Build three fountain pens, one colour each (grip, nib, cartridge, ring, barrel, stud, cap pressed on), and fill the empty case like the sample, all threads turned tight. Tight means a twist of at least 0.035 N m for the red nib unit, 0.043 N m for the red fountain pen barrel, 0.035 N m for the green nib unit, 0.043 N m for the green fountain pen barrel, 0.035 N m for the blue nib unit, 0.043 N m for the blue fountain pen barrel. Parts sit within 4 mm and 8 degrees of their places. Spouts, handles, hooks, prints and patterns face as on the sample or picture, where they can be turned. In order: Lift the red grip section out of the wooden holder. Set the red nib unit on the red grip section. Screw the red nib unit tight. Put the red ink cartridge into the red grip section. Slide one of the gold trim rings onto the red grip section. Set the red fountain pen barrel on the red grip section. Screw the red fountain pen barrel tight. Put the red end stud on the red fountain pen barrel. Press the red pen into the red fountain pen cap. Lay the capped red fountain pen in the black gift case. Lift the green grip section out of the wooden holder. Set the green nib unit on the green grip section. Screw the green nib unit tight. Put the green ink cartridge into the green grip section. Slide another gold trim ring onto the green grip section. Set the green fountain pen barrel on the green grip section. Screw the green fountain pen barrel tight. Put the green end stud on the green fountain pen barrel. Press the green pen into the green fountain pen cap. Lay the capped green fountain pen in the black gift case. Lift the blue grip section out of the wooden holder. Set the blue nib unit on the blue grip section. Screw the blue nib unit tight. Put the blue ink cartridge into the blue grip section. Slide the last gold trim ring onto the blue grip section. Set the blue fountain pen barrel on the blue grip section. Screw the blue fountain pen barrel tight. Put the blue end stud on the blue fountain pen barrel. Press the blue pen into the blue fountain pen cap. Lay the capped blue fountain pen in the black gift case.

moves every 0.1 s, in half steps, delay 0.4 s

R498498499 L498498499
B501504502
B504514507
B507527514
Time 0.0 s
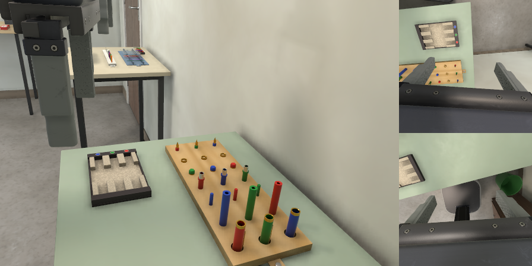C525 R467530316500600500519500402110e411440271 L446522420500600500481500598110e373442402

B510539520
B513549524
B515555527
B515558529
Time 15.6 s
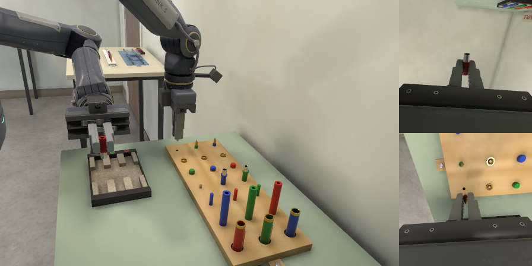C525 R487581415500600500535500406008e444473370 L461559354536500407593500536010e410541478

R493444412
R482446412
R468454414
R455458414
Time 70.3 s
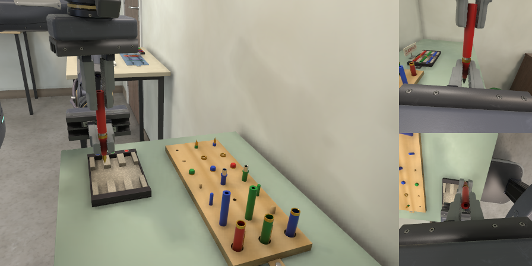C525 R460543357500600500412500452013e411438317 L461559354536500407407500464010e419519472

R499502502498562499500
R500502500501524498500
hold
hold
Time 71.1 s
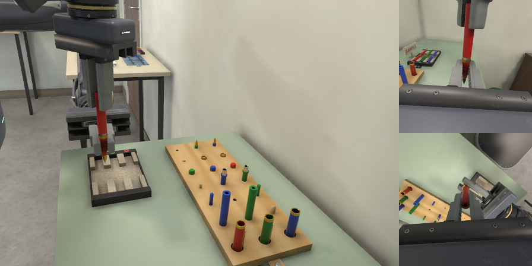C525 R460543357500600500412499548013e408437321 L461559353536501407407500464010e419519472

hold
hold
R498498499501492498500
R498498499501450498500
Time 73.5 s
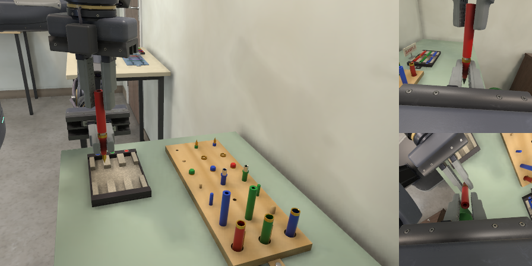C525 R460543357500600500600500496019e413440312 L461559353536500407407500464010e419519472

R498498499500382500500
R498498499501382498500
R497498501501382498500
R497496501500382500500
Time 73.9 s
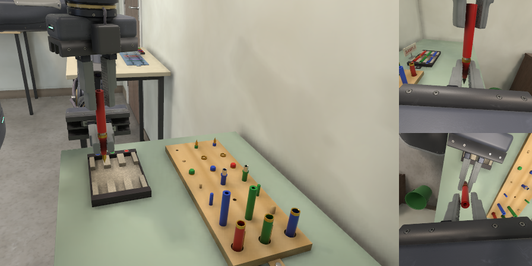C525 R460543357500600500566500575019e414440310 L461559353536500407407500464010e419519472

R498498499500390500500
R498498499500434500500
R498498499500476500500
hold
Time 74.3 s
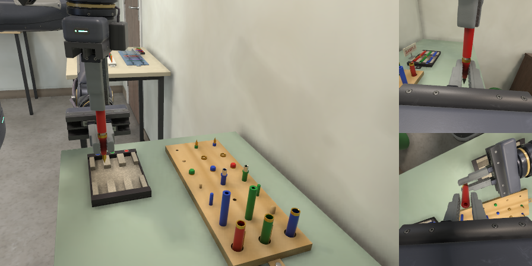C525 R460542357500600500482500598019e414441309 L461559353536500407407500464010e419519472

hold
R497500501500500500495
hold
hold
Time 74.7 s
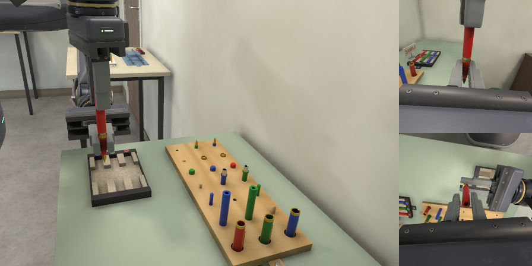C525 R460542357500600500444500583019e415441308 L461559353536500407407500464010e419519472

hold
R498498499500500500495
hold
R498498499500510500500
R498498499500550500500
R498498499498592499500
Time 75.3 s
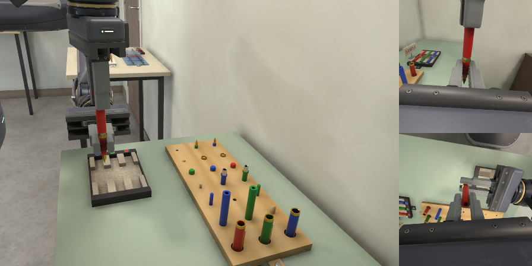C525 R460542357500600500444500583014e415441308 L461559353536500407407500464010e419519472

R497498501498612499500
R497500501500620500505
R498500499500618500500
R498498499500618500500
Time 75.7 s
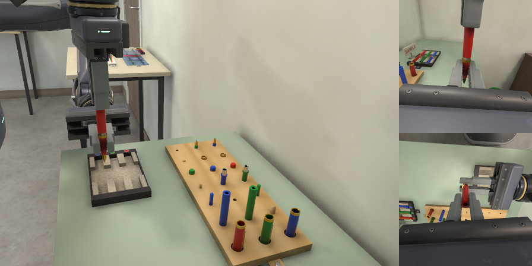C525 R460542357500600500458500591013e415441308 L461559353536501407407500464010e419519472

R497498501500618500500
R497498501498616499500
R497498501500616500500
R500498500501618498500
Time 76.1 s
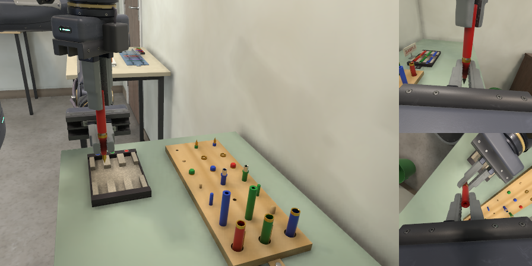C525 R460543357500600500543500590013e414441309 L461559353536500407407500464010e419519472

R500498500501618498500
R499498502500618500500
R497498501500618500500e495496515
R497498501501618498500
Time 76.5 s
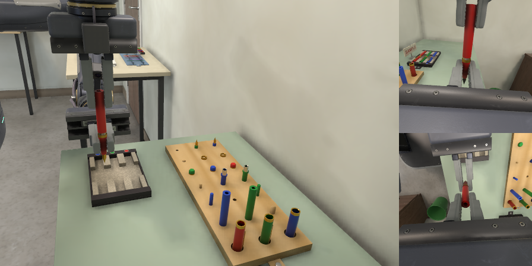C525 R460542357500600500597500524013e413440311 L461559353536500407407500464010e419519472

R498498499501616498500
R500500500500620500500
R500500500500616500500
R500498500499616497500
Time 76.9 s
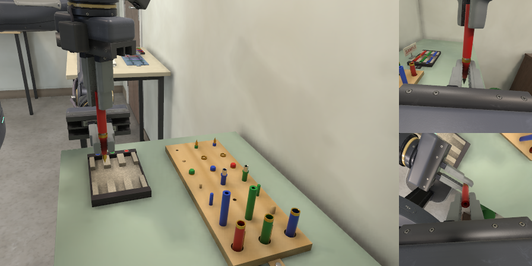C525 R460543357500600500579500439013e412439313 L461559353536500407407500464010e419519472

R498498499499616497500
R500498500500618500500
R500500500500618500500
R500498500501616498500
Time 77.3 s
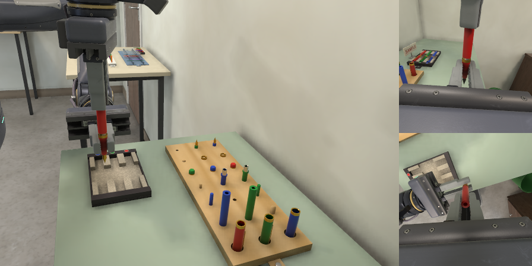C525 R460543357500600500501500400013e411439315 L461559353536501407407500464010e419519472

R498498499501618498500
R498498499501620498500
R498498499498616499500
R498498499500608500500
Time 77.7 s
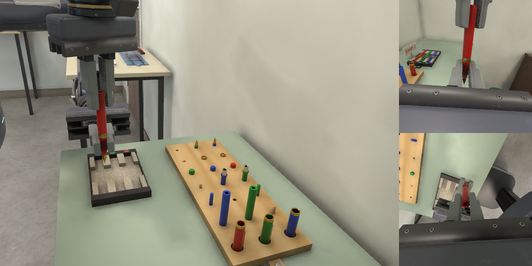C525 R460543357499600500424499435013e411438317 L461559353536501407407500464010e419519472

R498500499501568498500
hold
R498498499498504499500
hold
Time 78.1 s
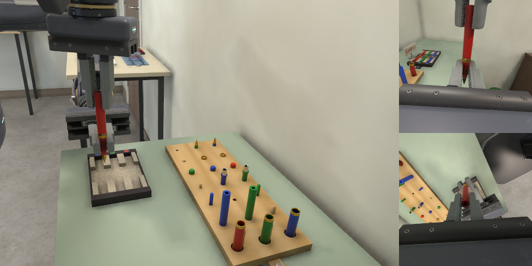C525 R460543357500600500402500519013e409438319 L461559353536501407407500464010e419519472

hold
R498498499500500500510
R498498499500500500506
hold
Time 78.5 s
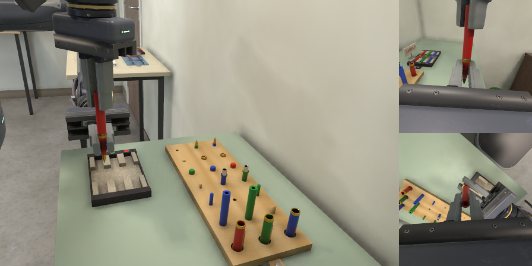C525 R460543357500600500412500547013e409437320 L461559353536501407407500464010e419519472

hold
hold
hold
R497500501500492500500
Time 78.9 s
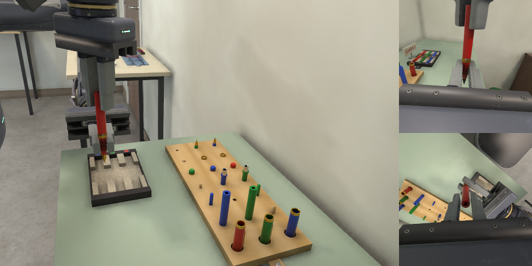C525 R460543357500600500412500548023e409437320 L461559353536501407407500464010e419519472

R497500501500450500500
R498498499501406498500
R498498499501386498500
R498498499500382500500
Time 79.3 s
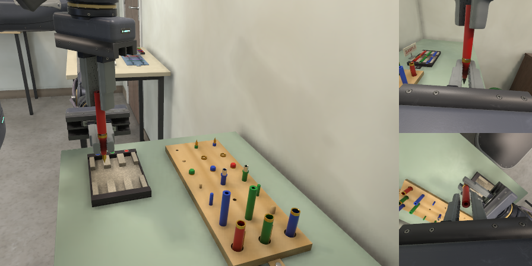C525 R460543357500600500412500547019e409437320 L461559353536500407407500464010e419519472

R498500499500382500500
R498500499500384500500
R497498501500384500500
R497498501500384500500
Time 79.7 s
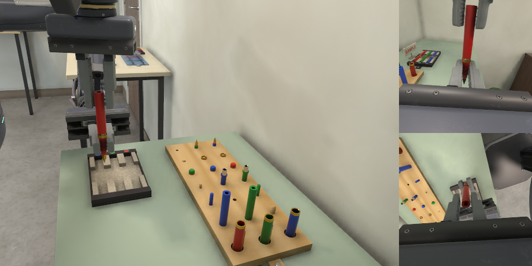C525 R460543357500600500402500479019e409438318 L461559353536500407407500464010e419519472

R498498499500384500500
R498498499500384500500
R498498499500382500500
R498500499500380500500
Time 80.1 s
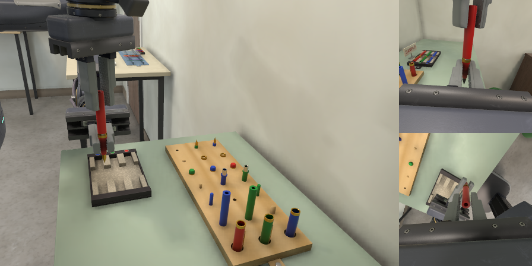C525 R460543357500600500455500411019e411438315 L461559353536500407407500464010e419519472

R497500501500384500500
R497498501500386500500
R498498499500384500500
R498498499501382498500
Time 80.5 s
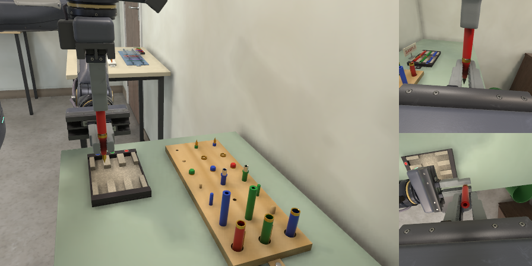C525 R460543357500600500541500409019e412439313 L461559353536500407407500464010e419519472

R498498499501384498500
R498500499500384500500
R497500501500380500500
R497498501500380500500
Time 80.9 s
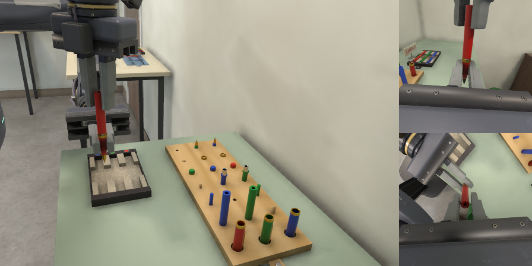C525 R460543357500600500597500475019e413440312 L461559353536500407407500464010e419519472

R497498501498382499500
R498498499501384498500
R498500499500380500500
R498500499500382500500
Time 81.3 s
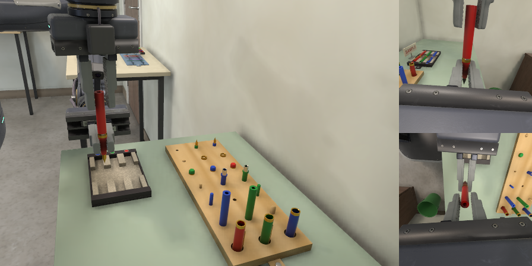C525 R460543357500600500581500559019e414440310 L461559353536500407407500464010e419519472

R497498501500380500500
R497498501500390500500
R498498499500434500500
R498500499500476500500
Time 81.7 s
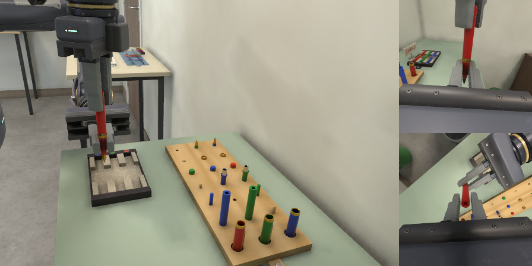C525 R460543357500600500505500600019e415441309 L461559353536500407407500464010e419519472

Re497498507
R497498501
hold
R498498499500500500495
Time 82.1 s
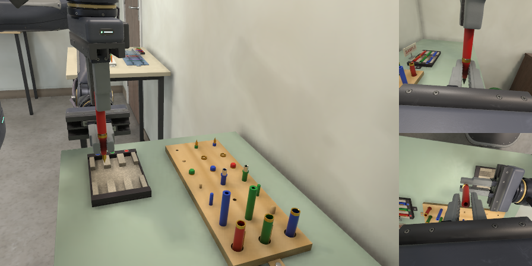C525 R460543357500600500445500583019e416442308 L461559353536500407407500464010e419519472

hold
hold
hold
R497500501500500500495
hold
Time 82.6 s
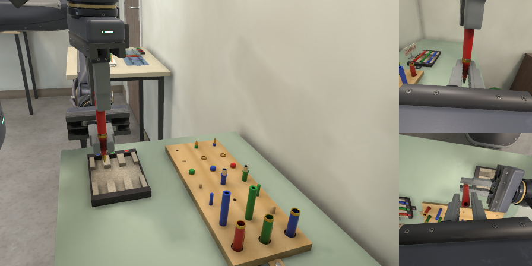C525 R460543357500600500444500583019e415441308 L461559353536500407407500464010e419519472

R498498499500508500500
R498498499500550500500
R498500499501594498496
R497500501501614498500
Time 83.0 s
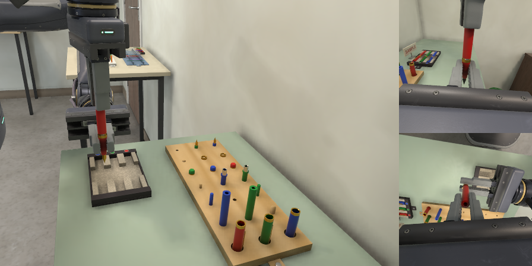C525 R460543357500600500444500583013e415441308 L461559353536500407407500464010e419519472

R497498501500618500500
R497498501500618500500
R497500501500616500500
R498500499500618500500
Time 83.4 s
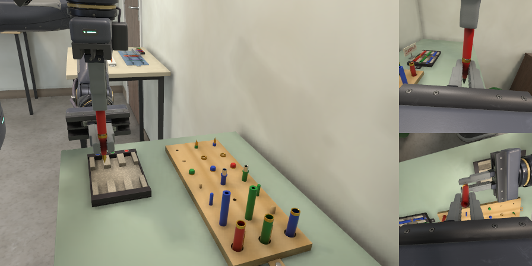C525 R460543357500600500488500599013e415441309 L461559353536501407407500464010e419519472

R500500500500616500500
R499498502498620499500
R497498501499618497500
R497500501501616498500
